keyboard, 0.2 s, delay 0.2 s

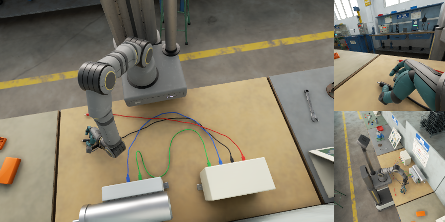R -398 895 264, -74 65 -17, -23 0 97, 18, tips 13 18 91, 14 60 92, 5 36 62. Base. Camera 918, -3 91 41, 100 3 0

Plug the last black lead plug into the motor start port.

> a1 f6 x8 thumb 0 1 0 index 0 -3 0
